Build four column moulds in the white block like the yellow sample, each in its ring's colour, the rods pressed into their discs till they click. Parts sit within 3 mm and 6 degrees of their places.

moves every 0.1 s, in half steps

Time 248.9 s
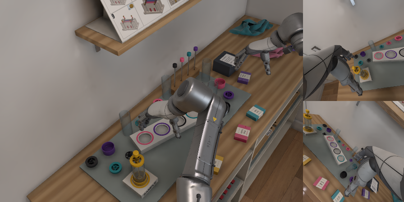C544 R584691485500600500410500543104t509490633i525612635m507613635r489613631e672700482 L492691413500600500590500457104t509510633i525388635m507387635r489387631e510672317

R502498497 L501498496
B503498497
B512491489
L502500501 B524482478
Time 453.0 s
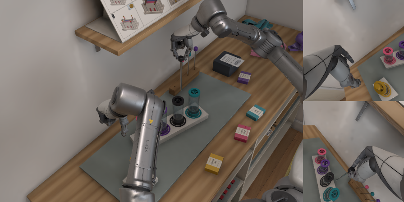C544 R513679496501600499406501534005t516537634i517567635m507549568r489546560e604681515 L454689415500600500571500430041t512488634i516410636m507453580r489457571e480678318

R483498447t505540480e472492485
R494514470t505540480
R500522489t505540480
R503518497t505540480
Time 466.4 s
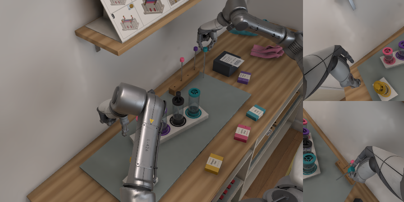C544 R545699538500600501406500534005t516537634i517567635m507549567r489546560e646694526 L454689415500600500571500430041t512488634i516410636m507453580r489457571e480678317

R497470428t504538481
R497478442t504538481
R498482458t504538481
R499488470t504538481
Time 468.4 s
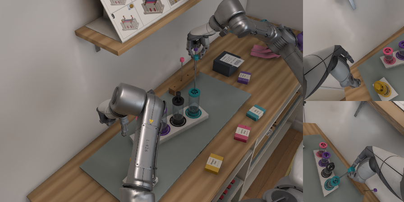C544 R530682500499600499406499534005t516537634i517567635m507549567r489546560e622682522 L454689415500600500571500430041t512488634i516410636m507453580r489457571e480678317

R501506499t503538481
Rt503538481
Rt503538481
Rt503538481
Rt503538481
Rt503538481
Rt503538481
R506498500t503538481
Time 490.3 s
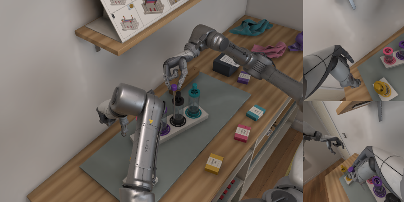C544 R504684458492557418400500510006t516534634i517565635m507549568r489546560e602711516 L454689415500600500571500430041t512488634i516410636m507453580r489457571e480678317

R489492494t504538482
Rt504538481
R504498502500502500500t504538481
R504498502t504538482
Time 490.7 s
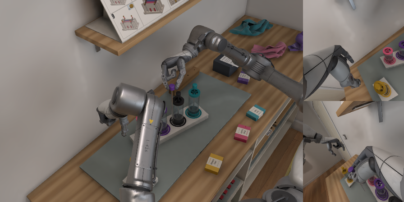C544 R502684458491556417401499510006t516535633i517565635m507549568r489546560e601712515 L454689415500600500571500430041t512488634i516410636m507453580r489457571e480678317

Rt504538482
Rt504538482
Rt504538482
Rt504538482
Rt504538482
Rt504538482
R506498500t504538482
Rt504538482
Rt504538482
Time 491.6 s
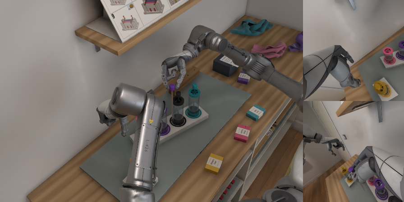C544 R503684458491556417401500510006t516535634i517565635m507549568r489546560e601712515 L454689415500600500571500430041t512488634i516410636m507453580r489457571e480678317

Rt504538482
Rt504538482
Rt504538482
R498496507t504538482
R493494518t504538482
R484490532t504538482
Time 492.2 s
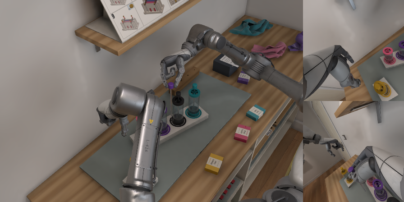C544 R501683460491556417401500510006t516535634i517565635m507549568r489546560e600711515 L454689415500600500571500430041t512488634i516410636m507453580r489457571e480678317

R475488543497500500500t504538482
R471488550t504538482
R471490553t504538482
R472494549t504538482
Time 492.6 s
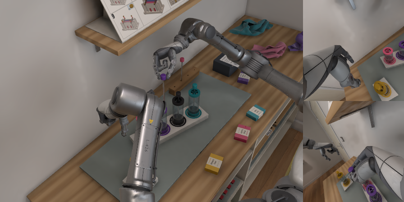C544 R494681471492554416400500510006t516535634i517565635m507549568r489546560e596708513 L454689415500600500571500430041t512488634i516410636m507453580r489457571e480678317

R476500542t504538482
R484504529t504538482
R494512514t504538482
R500514506t504538482
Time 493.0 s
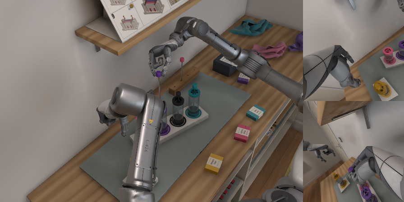C544 R490683477492554416400500510006t516535634i517565635m507549568r489546560e594706512 L454689415500600500571500430041t512488634i516410636m507453580r489457571e480678317

R503508503t504538482
Rt504538482
Rt504538482
R504498499t504538482
Rt504538482
R503498500499500499500t504538482
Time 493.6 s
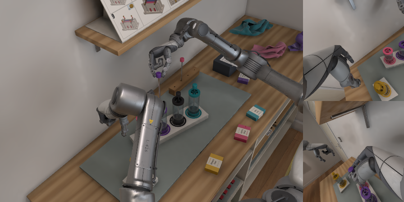C544 R490684477492554417401500510006t516535634i517565635m507549568r489546560e594707512 L454689415500600500571500430041t512488634i516410636m507453580r489457571e480678317

Rt504538482
Rt504538482
R506498500t504538482
Rt504538482
R503500500t504538482
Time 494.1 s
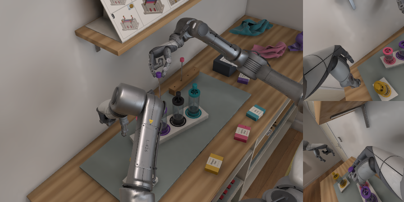C544 R490684477492554416401501510006t516535634i517565635m507549568r489546560e594707512 L454689415500600500571500430041t512488634i516410636m507453580r489457571e480678317

R501506499t504538482
R501510499t504538482
R504510499t504538482
R504510499t504538482
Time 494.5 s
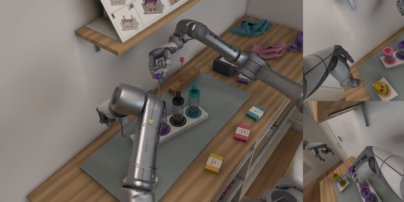C544 R490686477492554416400501510006t516535634i517565635m507549568r489546560e594709512 L454689415500600500571500430041t512488634i516410636m507453580r489457571e480678317

R504510502t504538482
R503508500t504538482
Rt504538482
Rt504538482
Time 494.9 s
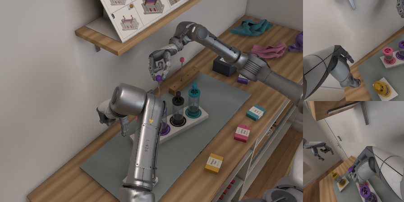C544 R490688477492554416401501510006t516535634i517565635m507549568r489546560e594710512 L454689415500600500571500430041t512488634i516410636m507453580r489457571e480678317

Rt504538482
Rt504538482
R506506500t504538482
R506522500t504538482
R504542502t504538482
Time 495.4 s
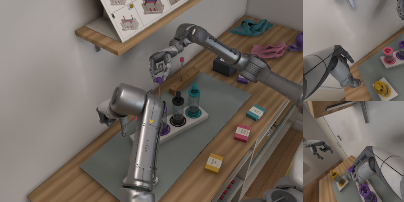C544 R490692477492554416401501510006t516535634i517565635m507549568r489546560e595712512 L454689415500600500571500430041t512488634i516410636m507453580r489457571e480678317

R503556500t504538482
R503566500t504538482
R503570500t504538482
R504566499t504538482
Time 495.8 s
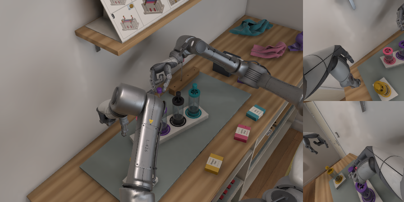C544 R490706477492554416401501510006t516535634i517565635m507549568r489546560e598721512 L454689415500600500571500430041t512488634i516410636m507453580r489457571e480678317

R504558499t504538482
R503548500t504538482
R503536500t504538482
R504526499t504538482
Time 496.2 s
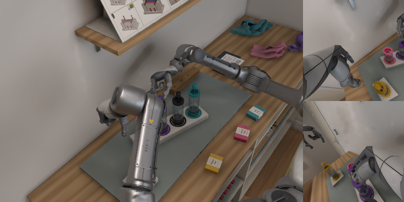C544 R490716477492554416401501510006t516535634i517565635m507549568r489546560e600728511 L454689415500600500571500430041t512488634i516410636m507453580r489457571e480678317

R504520499t504538482
R503516500t504538482
R503516500t504538482
R503516500t504538482
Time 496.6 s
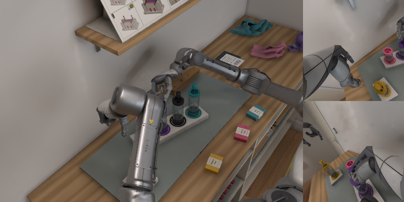C544 R490721477492554416401501510006t516535634i517565635m507549568r489546560e601731511 L454689415500600500571500430041t512488634i516410636m507453580r489457571e480678317

R503516500t504538482
R503516500t504538482
R504518499t504538482
R503520500501500499500t504538482e501504499
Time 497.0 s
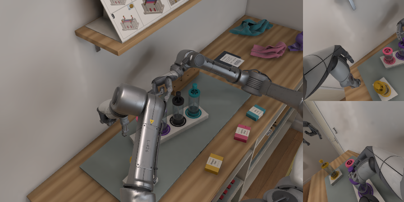C544 R490722477491554416401500510006t516535633i517565635m507549568r489546560e601732511 L454689415500600500571500430041t512488634i516410636m507453580r489457571e480678317

R501520501t505538482e500502500
Rt505538482e499504499
Rt505538482
Rt505538482
R501522499t505538482
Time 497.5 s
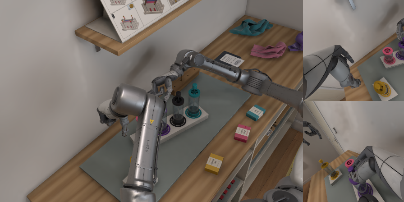C544 R490722477491554416401500510006t516535633i517565636m507549568r489546560e601732511 L454689415500600500571500430041t512488634i516410636m507453580r489457571e480678318

R501526499t505538482
Rt505538482
Rt505538482
Rt505538482
R501524499t505538482
Rt505538482
R501516499t502520493i503478491
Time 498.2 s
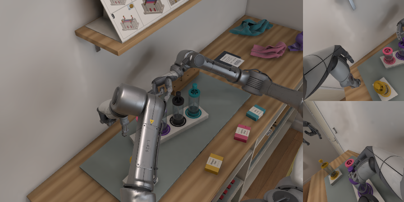C544 R490722477491554416401500510006t516535633i517565636m507549568r489546560e601732511 L454689415500600500571500430041t512488634i516410636m507453580r489457571e480678318

R501502499t500499500i500499500
R501496499i500501500
R501496499
Rt500501500i500501500
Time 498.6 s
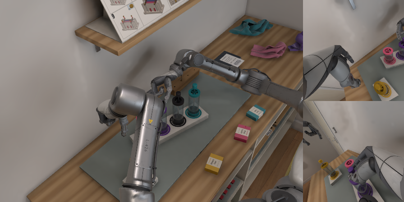C544 R490722477492554416401501510010t516532634i517567636m507549568r489546560e601731511 L454689416500600500571500430041t512488634i516410636m507453580r489457571e480678318

Rt500500499
R507488499t499497500i500505500m500500501
R503472500t499493500i500509499m500500502r500498505
R505454509504500499500t499492500i500509499m500498507r500499506
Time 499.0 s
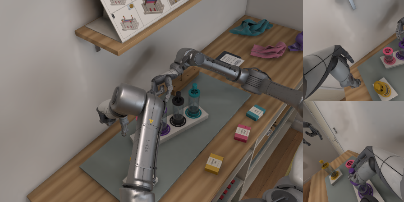C544 R490719477492554416401501510015t515529634i517572636m507549569r489546561e601730511 L454689415500600500571500430041t512488634i516410636m507453580r489457571e480678317

R512440521511502497500t499495501i499505500m500500506r500499506
R522440543521506496500t500499500m500500507r500499506
R531454570528506495500m500500506
R536468587531506492500m500500502r500499503
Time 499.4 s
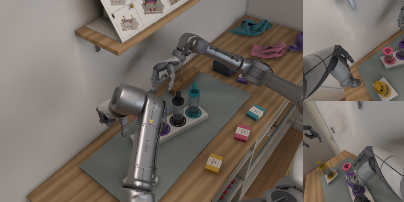C544 R494709486491566425401502513021t514525634i516577636m507548577r489544570e602718515 L454689415500600500571500430041t512488634i516410636m507453580r489457571e480678317

R538480594531508492500m500500502
R539486593533508494500m500500502r500500501
R539490593533506494500m500500502
R539494593533506494500m500500501
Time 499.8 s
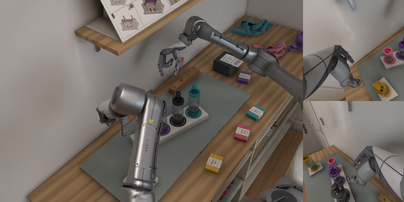C544 R501706508492582443402503519021t514525634i516577636m507547580r489544571e608708519 L454689415500600500571500430041t512488634i516410636m507453580r489457571e480678317

R538496591534508492500
R538500591534508492500e518466510
R538500591533506494500e518466507
R539504590531506492500
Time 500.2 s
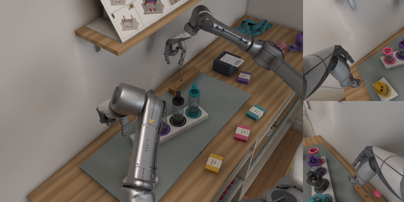C544 R509707529494593465403503525021t514525634i516577636m507547580r489544571e613700521 L454689415500600500571500430041t512488634i516410636m507453580r489457571e480678317

R538508589533508494500
R535514586533508494500
R534520579530506494500
R528526564527506494500
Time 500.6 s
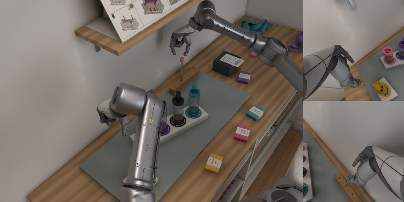C544 R517710549497599487405501531021t514525634i516577636m507547580r489544571e618698523 L454689415500600500571500430041t512488634i516410636m507453580r489457571e480678317

R520532547523506495500
R512532527516504496500
R507528510509502497500
R504520502
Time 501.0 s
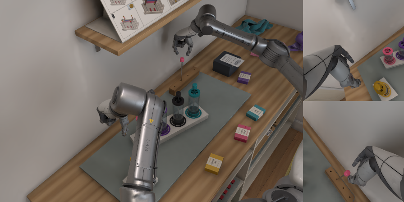C544 R519717557500600499406501534021t514525634i516577636m507547580r489544571e620701524 L454689416500600500571500430041t512488634i516410636m507453580r489457571e480678317

R501510499
R501504499501500501500
hold
hold
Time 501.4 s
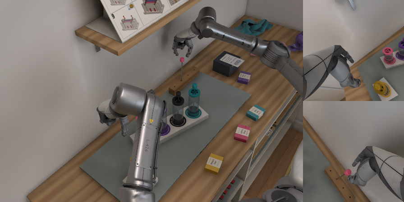C544 R519719557500600500406500534021t514525634i516577636m507547580r489544571e621702524 L454689415500600500571500430041t512488634i516410636m507453580r489457571e480678317

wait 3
R502498496
hold
R500498497
hold
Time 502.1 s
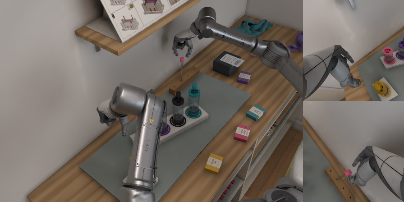C544 R519719556500600500406500534021t514525634i516577636m507547580r489544571e621702524 L454689415500600500571500430041t512488634i516410636m507453580r489457571e480678317

hold
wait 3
R504510499t500502501i500496500
R504522499t500503501i500494500
R501526499t501504501i500494500
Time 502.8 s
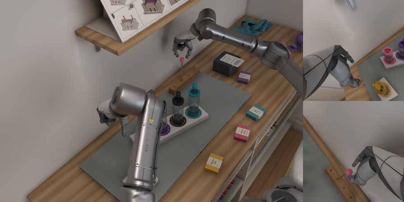C544 R519721556500600500406500534018t515526634i516574636m507547580r489544571e622704524 L454689415500600500571500430041t512488634i516410636m507453580r489457571e480678317

R501522499t501505500i500494500
R501514499t501506500i500494500
R503506500t501506500i501494500
Rt501505500i501494500
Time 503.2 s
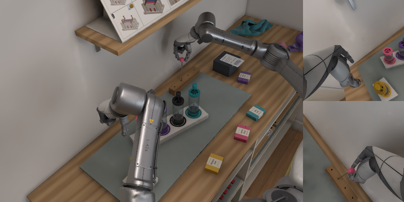C544 R519725556500600500406500534009t515532635i517567636m507547580r489544571e622706524 L454689416500600500571500430041t512488634i516410636m507453580r489457571e480678317

R503500497t500507498i501492498
Rt503523492i504477491m500500497r500500498
Rt505537483i507465481r500500497
Rt505541479i507462478m500500496r500500497
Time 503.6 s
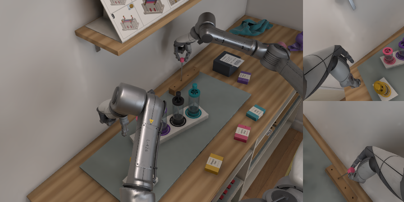C544 R519725556500600500406500534006t516534634i518565635m507548578r489544569e622706524 L454689415500600500571500430041t512488634i516410636m507453580r489457571e480678317

R501496499t505542479i507461478m500500497r500500497
R501482499t505541480m500500497r500500497
R501466499t505540480m500500497r500500497
R504456499t506540480m500500497r500501497
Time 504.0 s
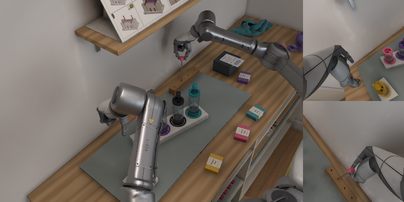C544 R519722556500600500406500534005t516535634i517565635m507548574r489544566e621704524 L454689416500600500571500430041t512488634i516410636m507453580r489457571e480678317

R504454499t506540480m500500497r500501497
R503464497t505540480m500500497r500501497
R503478494t505540480m500500497r500501497
R510482485t505540480m500500497
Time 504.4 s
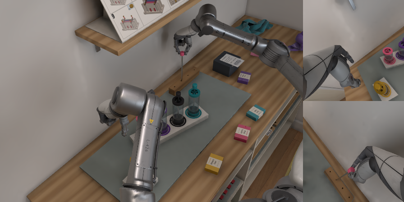C544 R519715556500600500406500534005t516535634i517565635m507548570r489545562e620701523 L454689415500600500571500430041t512488634i516410636m507453580r489457571e480678317

R522478471t505540480m500501498r500501499e518492505
R534476454t506540480r500501499e532490508
R544474442t506540480
R551474429t506540480
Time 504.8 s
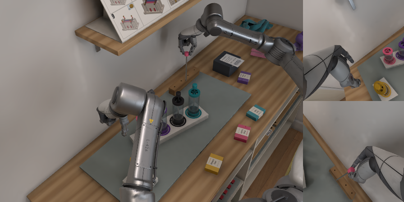C544 R525710547500600501406499534006t516535634i517565635m507549568r489546560e628699525 L454689415500600500571500430041t512488634i516410636m507453580r489457571e480678317

R553476422t506540480
R550478425t506540480
R548480432t506540480
R539482443t506540480
